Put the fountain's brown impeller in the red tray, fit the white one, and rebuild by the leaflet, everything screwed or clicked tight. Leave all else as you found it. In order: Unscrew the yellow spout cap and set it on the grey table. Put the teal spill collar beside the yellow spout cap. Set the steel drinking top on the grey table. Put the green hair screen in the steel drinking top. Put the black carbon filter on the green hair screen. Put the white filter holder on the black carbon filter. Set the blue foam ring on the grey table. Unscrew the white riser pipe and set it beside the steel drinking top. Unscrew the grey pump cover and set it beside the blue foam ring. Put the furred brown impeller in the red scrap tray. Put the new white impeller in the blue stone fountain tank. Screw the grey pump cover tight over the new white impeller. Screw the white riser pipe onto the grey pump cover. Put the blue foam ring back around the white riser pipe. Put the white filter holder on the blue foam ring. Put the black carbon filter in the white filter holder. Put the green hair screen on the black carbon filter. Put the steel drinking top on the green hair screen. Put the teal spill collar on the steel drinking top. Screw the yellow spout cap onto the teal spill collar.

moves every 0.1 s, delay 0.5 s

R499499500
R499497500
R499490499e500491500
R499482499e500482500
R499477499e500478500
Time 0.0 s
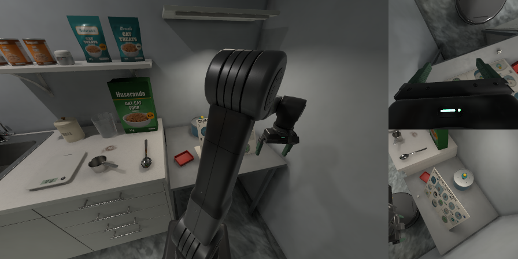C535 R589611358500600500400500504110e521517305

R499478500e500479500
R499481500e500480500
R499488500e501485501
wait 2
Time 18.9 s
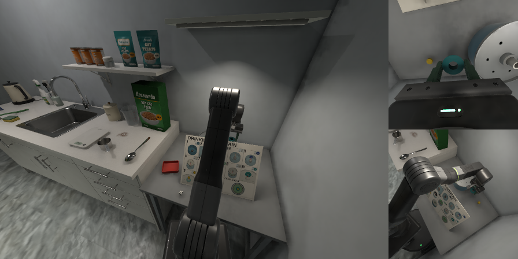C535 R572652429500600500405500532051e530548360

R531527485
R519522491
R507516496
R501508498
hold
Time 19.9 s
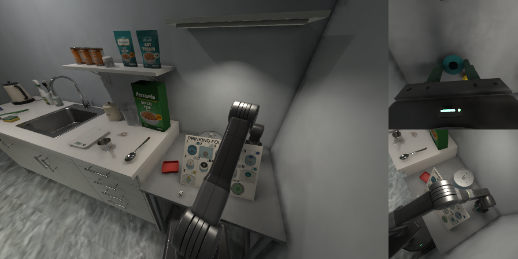C535 R599676417500600500405500532051e549562363

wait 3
R499503499
R499506499
R499506499
R499504499501500500517
hold
hold
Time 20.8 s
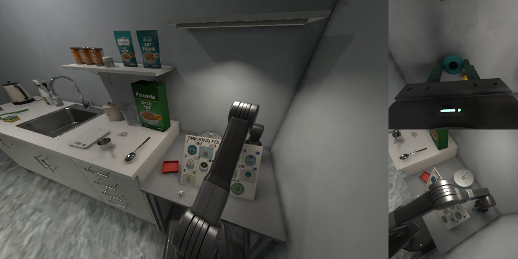C535 R599677417500600500405500532051e549562363

hold
hold
hold
hold
hold
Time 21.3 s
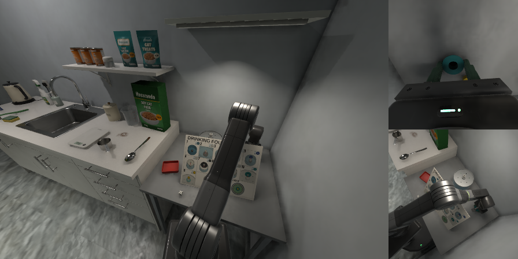C535 R599679417500600500405500532051e549563363

R498489499
R496479501500500499488
R485470506
R472466511500500500500
R463466514
R460470516
R459472517
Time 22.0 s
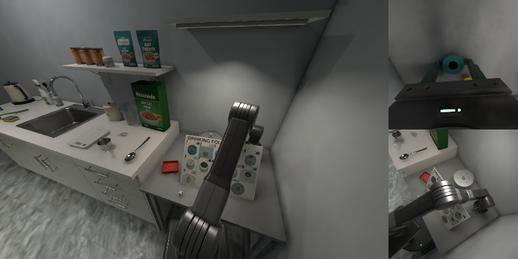C535 R598675417500600500405500532068e548561362

R458472518
R457473518
R457476518
R456479519
R454483519
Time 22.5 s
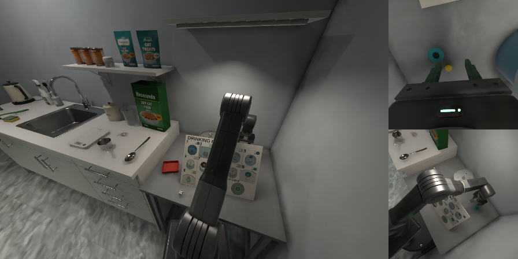C535 R579658426501600500405500532056e534551360

R453486519
R453488520
R455492519
R459496517
R472502511
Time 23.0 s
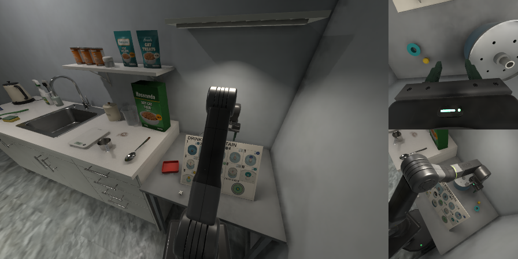C535 R558646435501600500405501532056e521546360

R486507505
R495505501
hold
R500499499
hold
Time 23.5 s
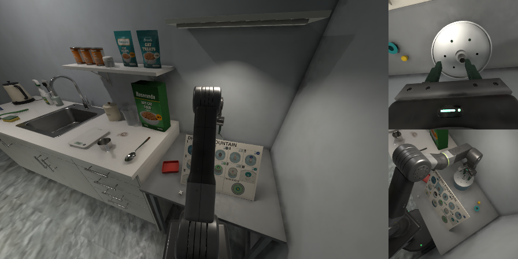C535 R534642446501600500405501532056e510548363

hold
hold
hold
R501499499
hold
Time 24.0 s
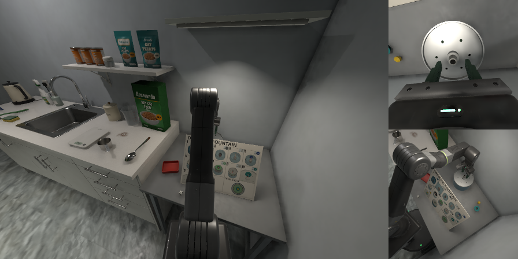C535 R532644447500600500405500532056e509549364

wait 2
R500508499
R500518499
R500523499
R499523499
R499516499
R500509499
hold
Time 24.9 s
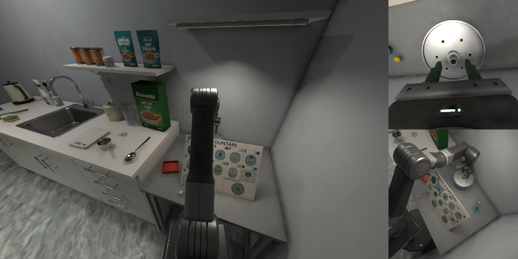C535 R532647447500600500405500532056e510550366

hold
R500499499500500500460
R499499499500500500460
R499499499500500500460
hold
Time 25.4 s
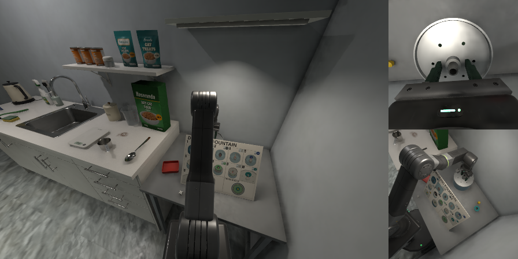C535 R532656447500600500405500532056e510553368

R500499499500500500460
R500499499500500500490
R500499499500500500490
R500499499500500500490
hold
hold
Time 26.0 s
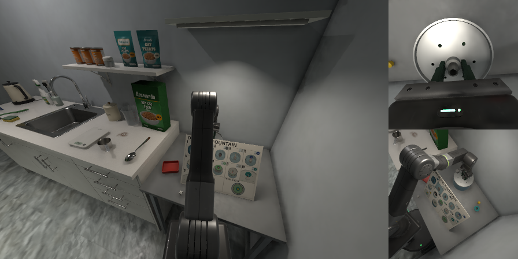C535 R532656447500600500405500532036e510553368

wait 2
R500489499
R500478499
R500464499
R498455499
R488461498
R476476497
R463492495
R453502494
R449508494
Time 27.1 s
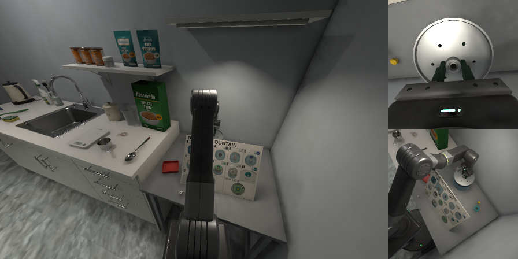C535 R532645446500600500405500532036e509548363

R449510494
R451514493
R453519494
R457525494
R461531495
